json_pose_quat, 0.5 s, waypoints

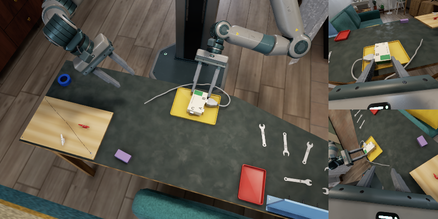R 625 -124 209, -12 49 -86, 63 -63 -45, 60. L 503 147 32, 82 -8 -57, -9 -100 0, 59. Camera 1043 179 900, -43 -16 -89, -28 96 -4
{"right": {"position": [0.625, -0.124, 0.209], "rotation": [0.262, -0.902, -0.342, -0.032], "gripper": 0.060}, "left": {"position": [0.503, 0.147, 0.032], "rotation": [0.022, 0.885, -0.040, 0.462], "gripper": 0.059}}

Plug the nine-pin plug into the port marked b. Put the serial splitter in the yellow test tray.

{"right": {"position": [0.621, -0.133, 0.211], "rotation": [0.262, -0.902, -0.343, -0.030]}, "left": {"position": [0.503, 0.147, 0.027], "rotation": [0.022, 0.885, -0.041, 0.463], "gripper": 0.049}}
